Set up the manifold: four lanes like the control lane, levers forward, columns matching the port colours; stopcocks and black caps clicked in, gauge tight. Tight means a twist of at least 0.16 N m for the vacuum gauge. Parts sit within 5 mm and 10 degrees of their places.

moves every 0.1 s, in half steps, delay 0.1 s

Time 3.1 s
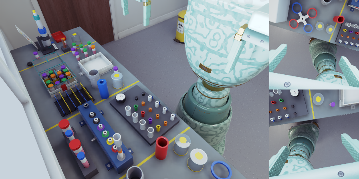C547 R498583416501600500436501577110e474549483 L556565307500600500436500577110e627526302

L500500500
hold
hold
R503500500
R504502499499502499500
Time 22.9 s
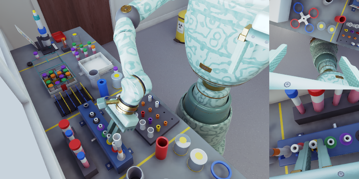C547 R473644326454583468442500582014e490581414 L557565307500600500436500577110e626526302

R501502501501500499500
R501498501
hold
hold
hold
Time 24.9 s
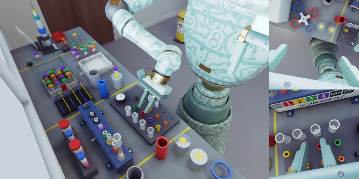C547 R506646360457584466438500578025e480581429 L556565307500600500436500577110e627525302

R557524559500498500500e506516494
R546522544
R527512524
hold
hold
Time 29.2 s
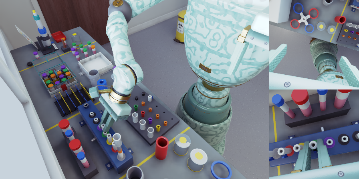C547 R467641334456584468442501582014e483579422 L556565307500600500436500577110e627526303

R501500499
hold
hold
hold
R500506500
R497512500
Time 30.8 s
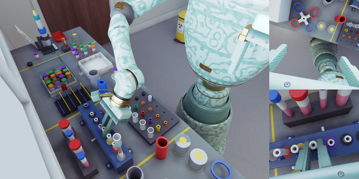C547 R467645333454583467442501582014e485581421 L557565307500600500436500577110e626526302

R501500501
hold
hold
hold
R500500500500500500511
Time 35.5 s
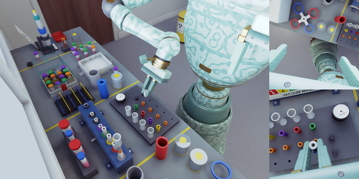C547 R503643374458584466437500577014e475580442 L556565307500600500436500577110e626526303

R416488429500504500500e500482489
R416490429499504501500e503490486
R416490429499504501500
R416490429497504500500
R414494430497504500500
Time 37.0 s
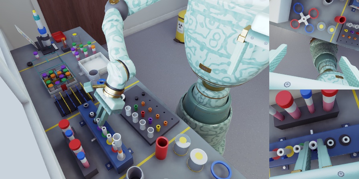C547 R462642340456584468442501581014e480579429 L556565307500600500436500577110e627525303

R501520501
R501530501e504510493
R500534500
R500530500
R501532501503500497500
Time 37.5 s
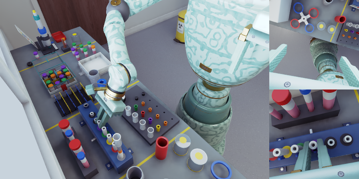C547 R462645340455583467442501581014e480580428 L557565308500600500436500577110e626526302

hold
hold
R501516501501500496500
R501502501501500499500
R501500501
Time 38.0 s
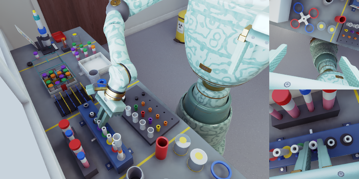C547 R462645340455583468442500582014e480580429 L556565307500600500436500577110e627526302

hold
hold
hold
R501498501500500500511
hold
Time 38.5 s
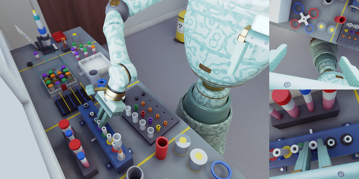C547 R462645340455583467442500581024e480580429 L556565307500600500436500577110e627526303

hold
hold
R503496500
R517478509
R537462517
R563472516500498500500
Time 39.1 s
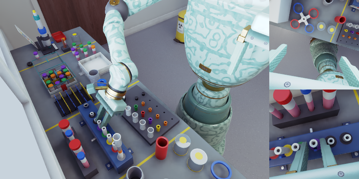C547 R464643341455583468442500581025e480579430 L556565307500600500436500577110e626526303

R585492512e501490493
R596508507501498499500
R598516505501496499500
R598518505501496499500
R596518507501496499500
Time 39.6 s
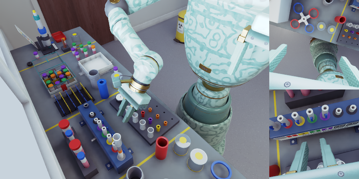C547 R488642344456583466440500580025e482579425 L556565307500600500436500577110e626526303

R598518505
R596518504500496500500e532510458
R593524507500496500500
R589530511501496499500
R569538513
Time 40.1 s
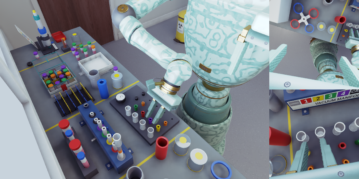C547 R512647345457583465437500578025e488582417 L556565307500600500436500577110e626525303

R545538515
R521526510
R507508504
hold
hold
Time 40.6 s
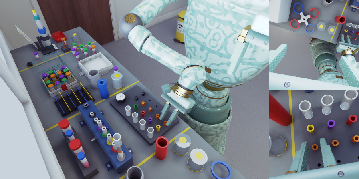C547 R523654348458584466436500577025e493588413 L556565307500600500436500577110e627525303

hold
hold
hold
R499498501
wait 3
R503516500500500500497
R504530501
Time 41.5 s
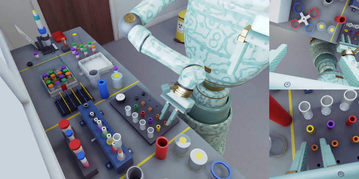C547 R523654348458584465436500577023e493588413 L556565307500600500436500577110e627526303

R504522501
hold
R501500501
hold
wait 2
R500498500500500500487
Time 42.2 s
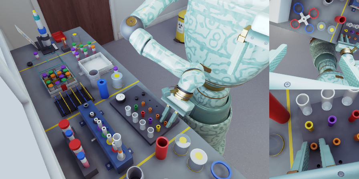C547 R523658348458584466436500577022e494590414 L556565307500600500436500577110e627526303

hold
hold
hold
R501490501500500500496
R501470501
R492448497
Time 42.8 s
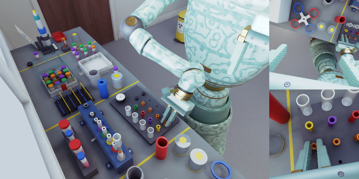C547 R523656348458584466436500577012e493589413 L556565307500600500436500577110e627526303

R476432487e482452498
R456434473500502500500e482452501
R437450461500504500500
R423464453500506500500
R417472450
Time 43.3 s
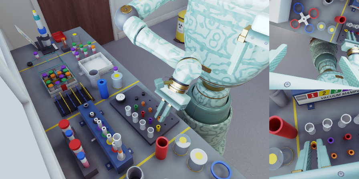C547 R512641341458584467438500578012e489579414 L556565307500600500436500577110e627526303

R416474448499504501500
R416474448499504501500
R418476448499504501500
R417478447499504501500
R423486450
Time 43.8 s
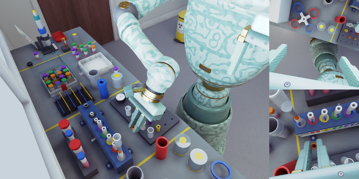C547 R491635328457584469441500581012e490577413 L556565307500600500436500577110e626526303

R435498457
R456504470
R482502487
hold
hold
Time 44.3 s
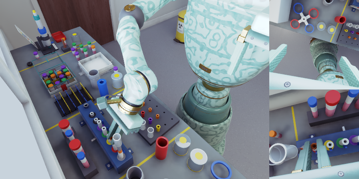C547 R477634319456584469442500581012e495578408 L556565307500600500436500577110e626526303

hold
hold
hold
R503500500
hold
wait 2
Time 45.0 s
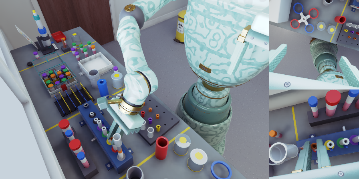C547 R477634319456584469442500581012e495578408 L556565307500600500436500577110e626526303

R504506501e501496499
R506514503
R503518503501500499500
R501520501
R501516501
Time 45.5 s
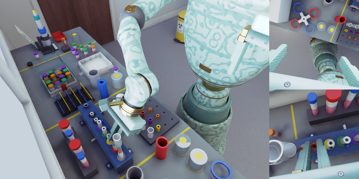C547 R477638319456584469442500581012e496579408 L556565307500600500436500577110e626526302

hold
hold
R501504501500500500510
hold
hold
hold
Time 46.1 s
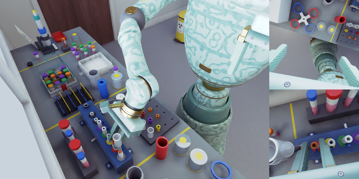C547 R477639319456584469442500581022e496580408 L556565307500600500436500577110e627526303

R510486507
R527464521
R545468540
R560496559500498500500
R569522570501496499500e469502536
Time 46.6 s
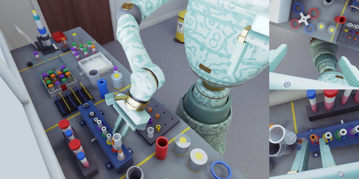C547 R485634325456584468442500581022e490577414 L556565307500600500436500577110e627526302

R570534571501496499500
R569536570500496500500
R570538571500496500500
R571540573501496499500
R570542569501496499500
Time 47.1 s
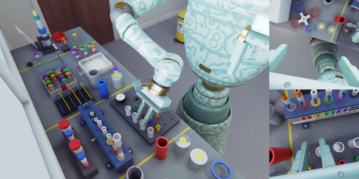C547 R503643344457584466438500579022e485582421 L556565307500600500436500577110e627526303

R563544561500496500500e503524506
R550544549
R534534531
R515516513501500499500
hold
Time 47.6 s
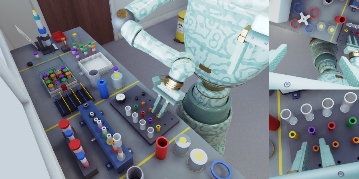C547 R516653356458584465436500577022e486587422 L556565307500600500436500577110e626526303

hold
hold
R501518501
R500532500
R499524501
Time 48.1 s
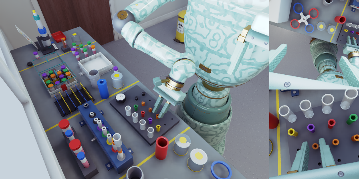C547 R516655356458584465437500577022e487589422 L556565307500600500436500577110e626526303

hold
hold
hold
hold
R500498500500500500487
hold
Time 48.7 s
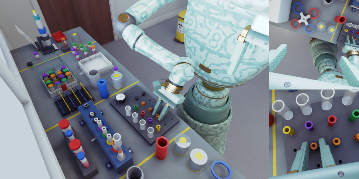C547 R516658356458584465436500577014e487591422 L556565307500600500436500577110e626526303

hold
hold
R501496501
R501480501500500500496
R499460499
R487440490
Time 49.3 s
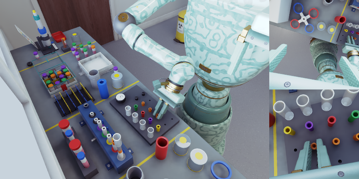C547 R516655356458584465436500577012e486588422 L556565307500600500436500577110e626526303

R472432480
R449442466500502500500
R431458453500506500500
R424470448500506500500e496476499
R423474447499504501500
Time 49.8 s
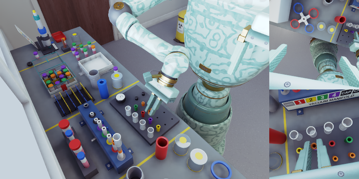C547 R504641347458585467439500579012e483579423 L556565307500600500436500577110e626526303

R421472446499504501500
R421474446
R421478446500504500500
R423482447499504501500
R433492454
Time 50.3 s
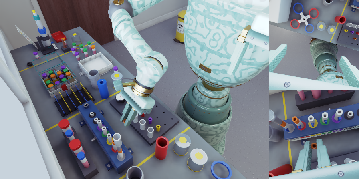C547 R482635333457585469442500581012e486577418 L556565307500600500436500577110e626526303

R447502463
R470504479
hold
hold
hold
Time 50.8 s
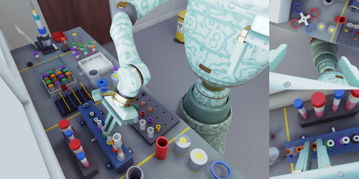C547 R472634326456584468442500581012e488578415 L556565307500600500436500577110e626526303

R500506503
R499512501
R500516500
R500518500
R501514501
